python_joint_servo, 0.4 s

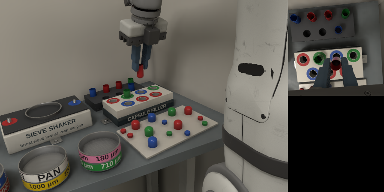R joints 16 1 116 6 49 -21, 492 -105 121, 26 1 -97, 3 -100 -1, 18. Torso joints 323. Camera -38 210 305, 78 -47 -41, -54 -84 -5
arm.servo_j([0.281, 0.013, 2.033, 0.113, 0.850, -0.372])
arm.gripper.move(0.018)
torso.move(0.323)

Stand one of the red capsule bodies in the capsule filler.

arm.servo_j([0.366, -0.024, 2.167, 0.146, 0.766, -0.486])
arm.gripper.move(0.015)
